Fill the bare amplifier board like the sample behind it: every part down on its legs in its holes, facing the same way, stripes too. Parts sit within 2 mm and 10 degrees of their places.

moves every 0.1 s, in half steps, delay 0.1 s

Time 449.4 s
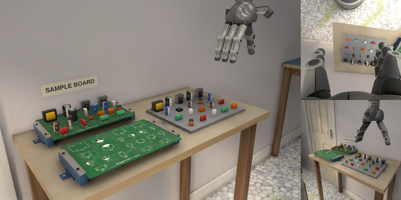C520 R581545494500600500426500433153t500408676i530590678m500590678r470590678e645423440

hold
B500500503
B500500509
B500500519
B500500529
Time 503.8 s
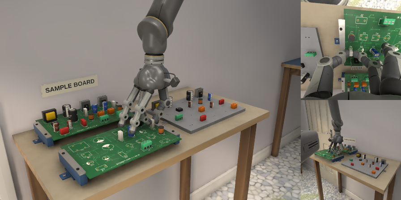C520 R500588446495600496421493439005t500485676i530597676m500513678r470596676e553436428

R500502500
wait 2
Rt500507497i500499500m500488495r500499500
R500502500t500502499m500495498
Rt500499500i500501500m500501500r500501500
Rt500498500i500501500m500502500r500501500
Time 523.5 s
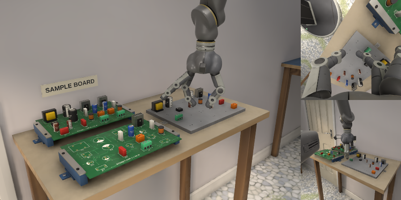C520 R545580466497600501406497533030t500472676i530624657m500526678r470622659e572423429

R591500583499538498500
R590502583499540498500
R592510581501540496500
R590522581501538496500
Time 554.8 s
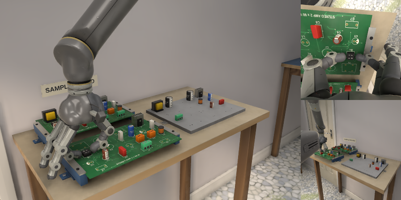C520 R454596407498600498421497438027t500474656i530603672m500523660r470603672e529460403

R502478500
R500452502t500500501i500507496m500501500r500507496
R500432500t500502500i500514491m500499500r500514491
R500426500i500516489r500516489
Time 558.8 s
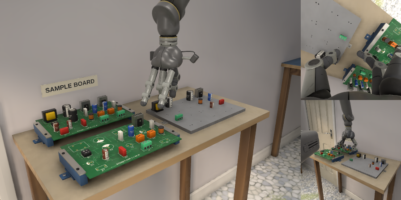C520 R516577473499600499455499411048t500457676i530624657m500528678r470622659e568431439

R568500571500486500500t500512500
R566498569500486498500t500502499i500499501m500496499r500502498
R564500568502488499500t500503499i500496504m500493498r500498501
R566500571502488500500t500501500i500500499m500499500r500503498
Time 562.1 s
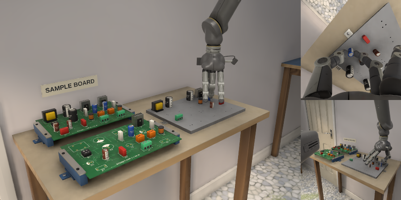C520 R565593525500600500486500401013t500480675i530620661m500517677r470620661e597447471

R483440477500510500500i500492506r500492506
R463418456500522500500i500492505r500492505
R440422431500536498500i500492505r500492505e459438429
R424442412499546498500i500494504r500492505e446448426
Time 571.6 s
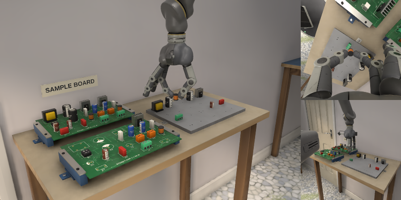C520 R519575470500600500408500538013t500480675i530600674m500516677r470597675e562428426

R424500394e469506439
R424500394i500497501e471508442
R426502396e470510444
R424510396e466518445
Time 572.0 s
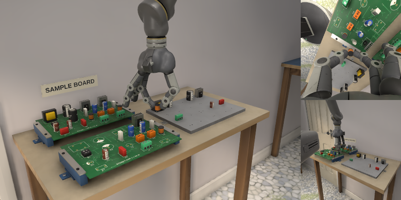C520 R502575446500600500408500538013t500480675i530597675m500516677r470595676e554430411

R427522399e461528448
R438540414e458538459
R454554434e457544472
R474544463e470534487
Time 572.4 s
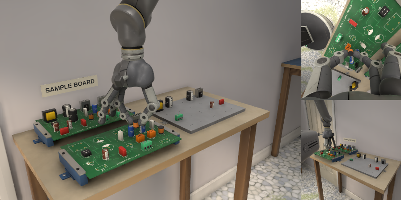C520 R486580424501600500408501538013t500480675i530595676m500516677r470595676e545436400

R490526489e486516499
R500510500e495506505
Re501500504
hold
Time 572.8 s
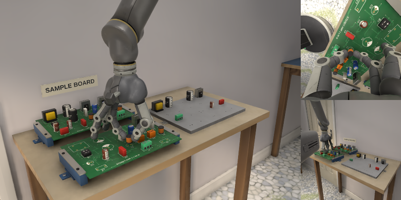C520 R483587419500600500408500538013t500480675i530595676m500516677r470594676e541441398

hold
hold
hold
R500502500501500502500
hold
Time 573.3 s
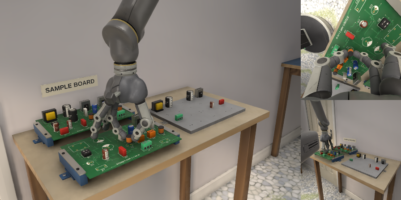C520 R483587419500600500408500538013t500480675i530595676m500516677r470594676e541441398

R502502500500500500500
R500504500
R500508500
R500508500
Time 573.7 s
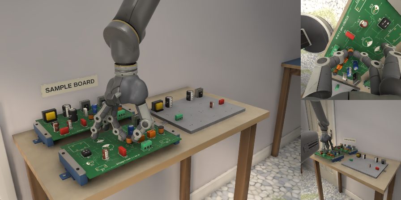C520 R483588419499600500408499538013t500480675i530595676m500516677r470594676e541441398

R500508500
hold
hold
hold
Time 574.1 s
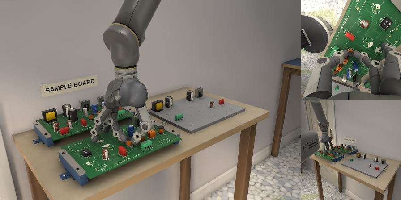C520 R483590419499600500408499538013t500480675i530595676m500516677r470594676e540442398

hold
Rt500504499m500494498
R500502500t500501500m500499500
Rt500498500m500501500
Rt500497500m500503500
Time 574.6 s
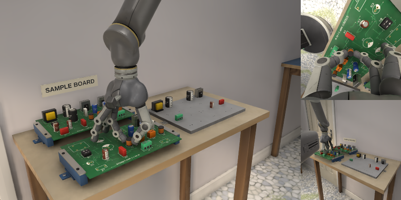C520 R483590419499600500408499538014t500480675i530595676m500517678r470594676e540442398

Rt500497500m500503500
hold
Ri500508496m500503500r500509496
Rt500499500i500519490r500517491
R500498500t500499500i500520488m500502500r500517491
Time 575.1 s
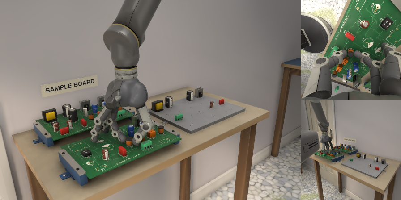C520 R483590419499600500408499538021t500477675i530596675m500520678r470596676e540442398

R500490500i500517489r500516489
R502480500t500499500i500507494m500501500r500514489
R502468500i500506495r500512491
R500460500i500506495
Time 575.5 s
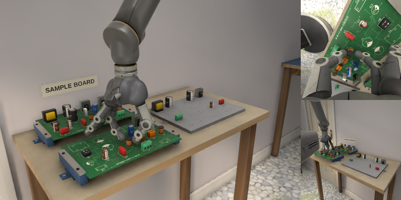C520 R483588419499600500408499538023t500476675i530617664m500522678r470616664e541441398

R498468500i500507494r500504497
R500482500r500501499
hold
R500498500i500502498
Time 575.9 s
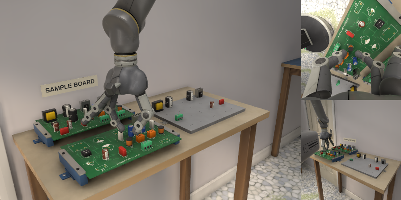C520 R483581419499600500408499538024t500475675i530623658m500522678r470624657e544437397

hold
hold
R506494512500502500500t500496500i500503497m500504500
R516488526500504500500
R534482557500506500500
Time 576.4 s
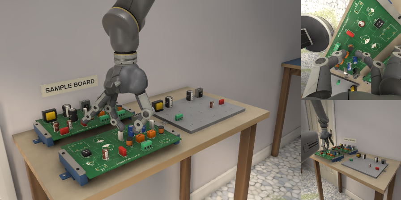C520 R483580420499600500408499539025t500475675i530623659m500523678r470624657e545436397

R552480586500510502500
R562488603500514502500
R565496608502514500500
R567500608502514500500
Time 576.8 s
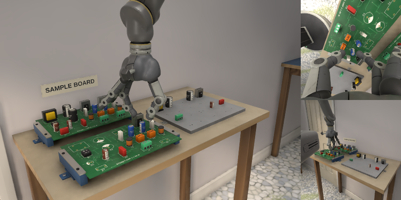C520 R494577437498600500411498545032t500472675i530622659m500526678r470624657e550432406

R565500608502514500500
R567500610500514500500
R567500610500514502500
R567500610501514502500
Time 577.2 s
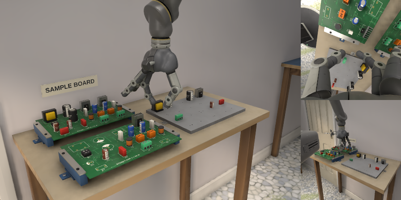C520 R508577461498600501416497555032t500471675i530622659m500526678r470624657e556431419

R565498608502514500500
R565500608502514500500
R565500608502514500500
R565500608502514500500
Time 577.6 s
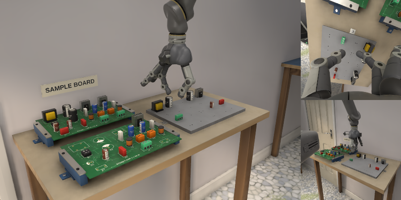C520 R523577486497600502423496563032t500471675i530622659m500526678r470624657e562432433

R567500608502514500500
R567500608502514500500
R567502610504514501500
R565506610503514503500
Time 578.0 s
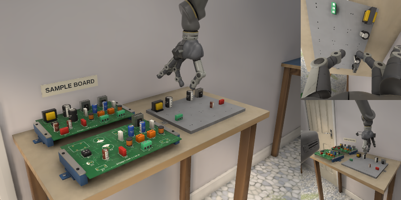C520 R538577510497600503430495571032t500471675i530622659m500526678r470624657e567436445

R564516605501514502500
R554532587502512500500
R540544565502508500500
R520536536502504500500
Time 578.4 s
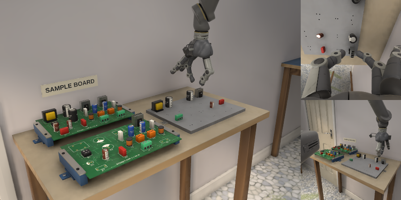C520 R552581533496600504438494578032t500471675i530622659m500526678r470624657e573445459

R507520512
R500506500
hold
hold
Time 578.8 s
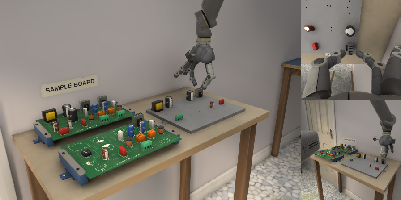C520 R555586538496600505439494579032t500471675i530622659m500526678r470624657e574450463

R500500500
hold
R500508500t500504500i500502498m500496500
R500524500
R500530500m500496500
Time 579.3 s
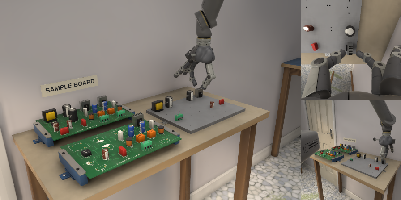C520 R555587538496600505439493579031t500472675i530622659m500526678r470624657e574451464

R498522500t500504500m500496500
R498508500t500504500m500496500
R500502498t500501500m500496500
Rt500498500m500496500
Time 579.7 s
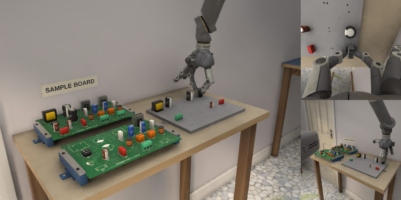C520 R554591538496600505439493579022t500476675i530621660m500521678r470624657e573453465

Rm500496500
Rm500496500
Rt500500501m500499500
Rt500504499i500502498m500496498r500498501
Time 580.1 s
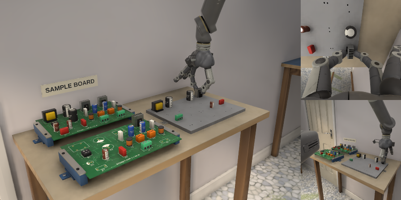C520 R555592538496600505439493579019t500475675i530621660m500517678r470624657e573453465

Rt500508498i500498501m500492497r500493506
Rt500509497i500494505m500489495r500493506
Ri500493506m500490496r500492506
Rt500508497i500494504m500490496r500492506
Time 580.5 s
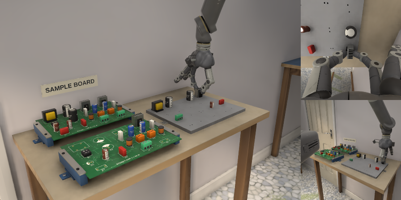C520 R555592538496600505439493579015t500477675i530617664m500515677r470619661e573453465

Rt500508498i500495504r500492506
Ri500495503r500492505
Ri500494504r500492505
Rr500492505
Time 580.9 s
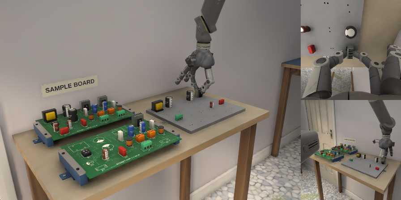C520 R555591538496600505439494579014t500478675i530610669m500515677r470610668e573453465

Ri500495503r500492505
Rr500492504
hold
hold
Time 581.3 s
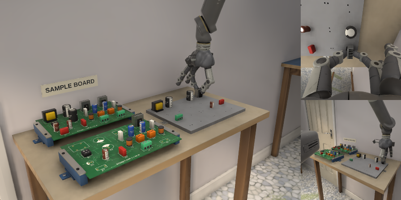C520 R555591538496600505439494579014t500478675i530604673m500515677r470601674e573453465

R500488500i500498501r500496502
R498470500
R488438489
R474412469
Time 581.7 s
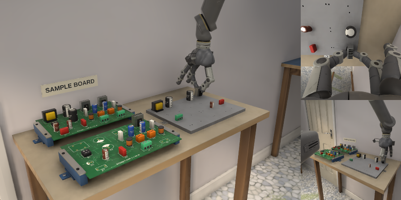C520 R554588538496600505439493579014t500478675i530602673m500515677r470596676e573451464

R451412439i500498501
R430430414
R416462402
R415488400e457474430
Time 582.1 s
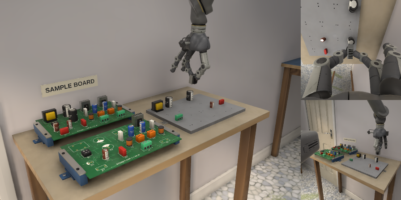C520 R544571525495600506439493579014t500478675i530601674m500515677r470594677e571438450

R415500398
R415500400
R415500398
R415500400
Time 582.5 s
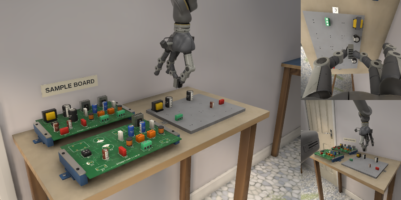C520 R525569503496600506439493579014t500478675i530600674m500515677r470594677e562433435

R415500400
R417500398
R417500398
R417500400
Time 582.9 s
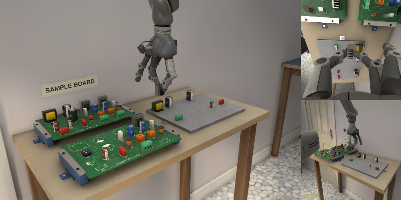C520 R506569480496600506439493579014t500478675i530600674m500515677r470594677e555432422

R415500400
R414502402
R416514402
R423530408
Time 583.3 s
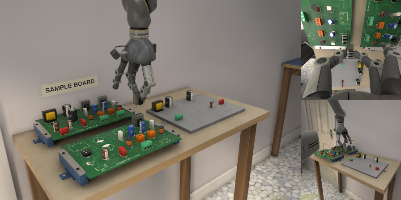C520 R487569458496600505439493579014t500478675i530600674m500515677r470594677e548435409

R441550429
R461560454
R482548479
R495528495
